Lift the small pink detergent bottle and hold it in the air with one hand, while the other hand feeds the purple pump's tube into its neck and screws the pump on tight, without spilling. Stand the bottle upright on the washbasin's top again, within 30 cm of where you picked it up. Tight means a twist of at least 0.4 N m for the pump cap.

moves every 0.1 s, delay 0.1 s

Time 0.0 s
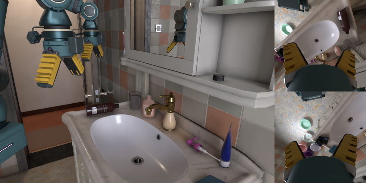C519 R453531364500600500525500597087e383462322 L449532461500600500525500597087e370456444

hold
R500502500 L500502500
R500508500e500508500 L500508500e500508500
R500515500e500516500 L500515500e500516500
R500522500e500521500 L500522500e500521500
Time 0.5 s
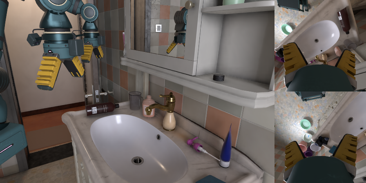C519 R453533364500600500525500597087e383463322 L449534461500600500525500597087e370457444

R500526500e501521500 L501526500e502521500
R500525500e501522500 L500525500e501522500
R500522500e500521500 L500522500e500522500
R500520500e500521500 L500520500e499521500
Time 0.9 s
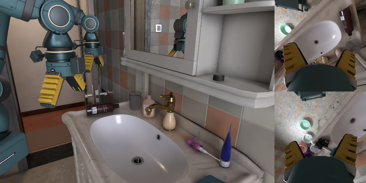C519 R453544364500600500525500597087e383472322 L449544461500600500525500597087e371466444

R500521500e500521500 L500522500e500521500
R500520500e500521500 L500521500e500521500
R500521500e500521500 L500520500e499521500
R500520500e500521500 L500519500e499521500
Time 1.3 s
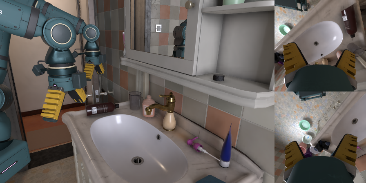C519 R453553364500600500525500597087e383483322 L449554461500600500525500597087e371478444

R500521500e500522500 L499521500e500522500
R500517500e499521500 L500518500e499521499
R500511500e499516500 L500511500e498517499
L500503500
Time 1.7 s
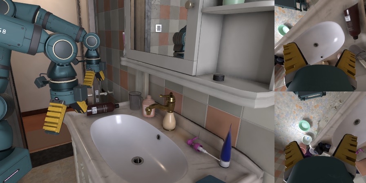C519 R453560364500600500525500597087e383490322 L449561461500600500525500597087e371485444

L500500500
hold
hold
hold
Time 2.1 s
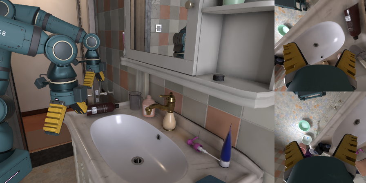C519 R453560364500600500525500597087e383492322 L449561461500600500525500597087e370486444

L506503506500499496462
L513507513500498491460
L522512522499497485460
L530516529499495480500
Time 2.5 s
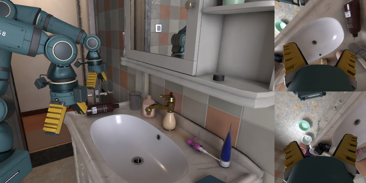C519 R453561364500600500525500597087e383492322 L454564466512599500523498597087e372487445

L534517533499495476500
L535517534498495475469
L534516533498495476500
L532516532498495477500
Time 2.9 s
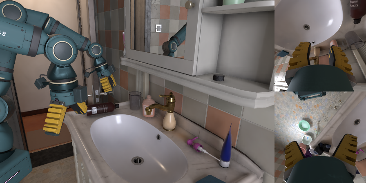C519 R453561364500600500525500597087e383492322 L468571480543590499514494599048e379489448

L529514530498495479500
L526513528498496481500
L525512525498497482500
L525512521498497483500
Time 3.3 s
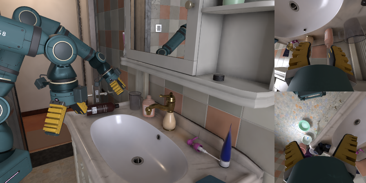C519 R453561364500600500525500597087e383492322 L479577491566575499507495600048e388494453

L526513520498497482500
L528513518498497482500
L533516518497497481500e520527528
L539518517496497480500
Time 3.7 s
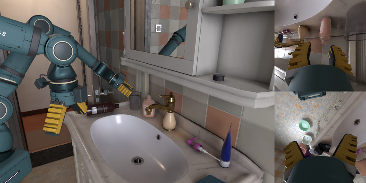C519 R453561364500600500525500597087e383492322 L489582498580559500503496600047e394500460

L533516514497497484500
L523511509499498490500
L513504504500499494500
L506501501
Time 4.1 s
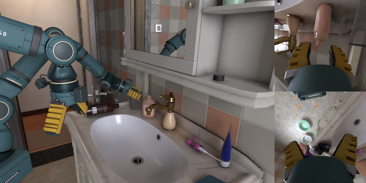C519 R453561364500600500525500597087e383491322 L501588504590544501499500600047e402511469

hold
L501500500
hold
hold
L508500499499501500497
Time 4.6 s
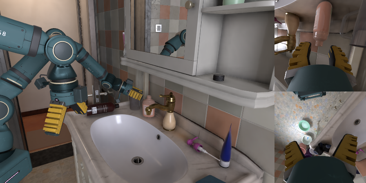C519 R453561364500600500525500597087e383491322 L502588504591542501499500600047e403513470

L517500499
L525501498
L526501499
L522501499
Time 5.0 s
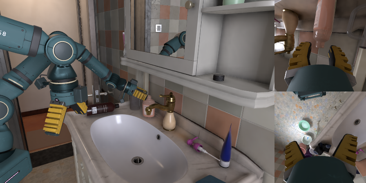C519 R453561364500600500525500597087e383491322 L511589503591542500500501600046e408517471

L515500500
L508500500
hold
L500500500
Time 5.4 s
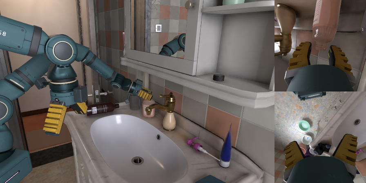C519 R453561364500600500525500597087e383491322 L516589503591542500500501600046e411519471

L499500500500500500460
L500500500500500500460
L500500500500500500460
L500500500500500500460
L500500500500500500474
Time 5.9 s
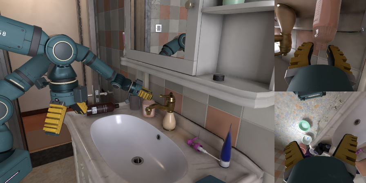C519 R453561364500600500525500597087e383491322 L515589503591542500500501600025e410519471

L500501500
hold
hold
hold
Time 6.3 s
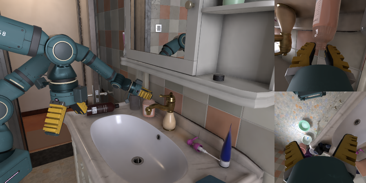C519 R453561364500600500525500597087e383491322 L515589503591542500500500600024e410519471

hold
hold
R502501499501499500494 L500500500
R504502498503497500487 L500498499
R506504496505493499500 L498495498
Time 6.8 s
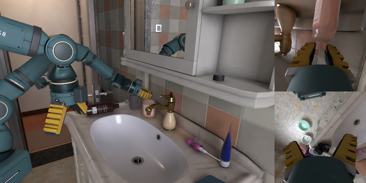C519 R453561364500600502523498597085e383492321 L515589503591542500500500600023e410519470

R509505494507490498486 L495492497
R512506491510488498500 L489490495
R514508490512486498500 L483489493
R515509489512484497500 L477490490
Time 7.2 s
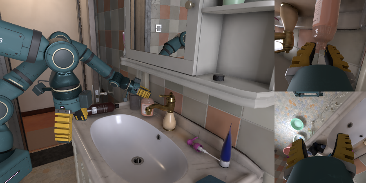C519 R458564361501599515506485599072e385494315 L511585501591542500500501600023e407514469

R515508489512484497500 L472491487
R516508489513484496500 L467492485
R516509489513485495500 L466492482
R515509489513485494500 L463492479501502502500
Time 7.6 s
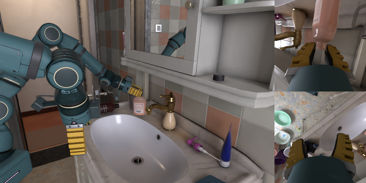C519 R464567357501595531485470594072e389497309 L500582496591542500500501600023e401507466

R514508490512485494500 L461492476501504503500
R515508490512485493500 L460492472502508505500
R516508489513486492500 L465493469503511507500
R516509489513486491500 L474493463503514508500
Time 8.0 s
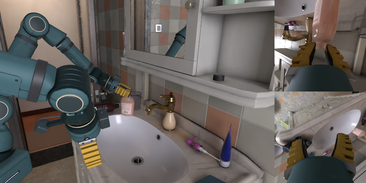C519 R471571352501587549460455580072e395505299 L482579483587548493509498600023e387496457

R516509489512487491500 L485494458503516508500
R515509490512487491500 L496496454503517508500
R516509490513487490500 L503497450502518508500
R515508489513488489500 L507497448502518507500
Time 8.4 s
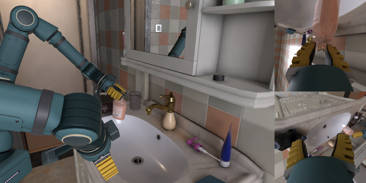C519 R478574348501576564439449561072e401514290 L479577464577558475533497594023e383492452

R515508489513489488500 L508496446501519505500
R515508490512489488500 L508496448500519504500
R516509490512489488500 L509496447500519504500
R516509489513490487500 L509497447499519503500
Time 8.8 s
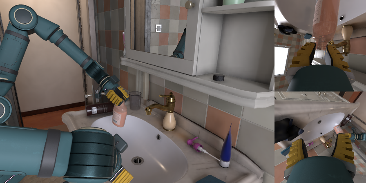C519 R485578343501563577422452540072e406526283 L483575442564564456557499582023e386492450

R516508489513491487500 L508497447498518502500
R514508491512491487500 L507496448497519501500
R513508494512492486500 L508496448497519500500
R511507499513493485500 L508496448496518499500e522511503
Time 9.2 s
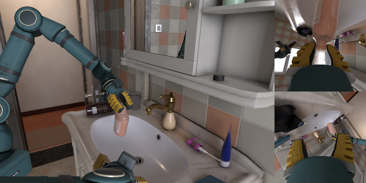C519 R491581340501548588410463521072e410539278 L486574420548563439577503564023e394494450

R509506504513493485500 L508496447495518498500
R505505511512494485500 L507496450494517497500
R502504516512495485500 L508496448493517497500
R500503519512496486500 L508496449493517496500
